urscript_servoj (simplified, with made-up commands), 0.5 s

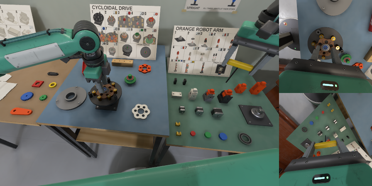R joints 122 76 -94 124 -68 108 -87, 408 -376 237, 1 1 -100, 67 74 1, 71. L joints 92 33 -84 113 94 -96 -24, 502 93 112, 0 0 -100, 97 -24 0, 39. Torso joints 505. Base. Camera 130 -12 491, 63 -9 -77, -14 -99 0
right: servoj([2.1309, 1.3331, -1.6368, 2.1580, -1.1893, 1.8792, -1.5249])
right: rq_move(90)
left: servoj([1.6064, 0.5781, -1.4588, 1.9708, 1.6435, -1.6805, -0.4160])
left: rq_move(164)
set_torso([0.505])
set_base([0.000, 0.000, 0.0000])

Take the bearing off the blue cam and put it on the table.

right: rq_move(113)
left: servoj([1.5794, 0.5816, -1.4739, 1.9770, 1.6114, -1.6615, -0.4162])
set_base([0.000, 0.000, 0.0004])
